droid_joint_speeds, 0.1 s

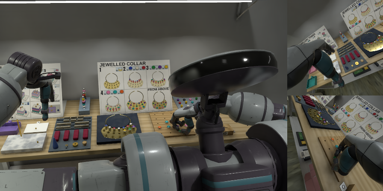R joints 104 57 -75 125 57 -58 32, 671 -108 13, 5 4 -100, 78 63 7, 0, tips 24 42 133, 27 71 136, 9 55 92. L joints 97 94 -40 120 85 -74 29, 603 495 251, 0 0 -100, -100 0 0, 119, tips 21 14 152, 30 -130 154, 6 -130 154. Torso joints 283. Base. Camera -352 283 795, 87 -17 -47, -18 -98 2

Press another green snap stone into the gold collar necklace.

[0.01, 0.00, 0.00, 0.00, 0.01, -0.01, 0.00, 1.00, 0.001, 0.009, 0.001, 0.000, 0.000, 0.000, 0.000, 0.000, 0.000, 0.00, 0.00, 0.00, 0.00, 0.00, 0.00, 0.00, 0.00, 0.000, 0.000, 0.000, 0.000, 0.000, 0.000, 0.000, 0.000, 0.000, 0.000, 0.000, 0.000, 0.00]
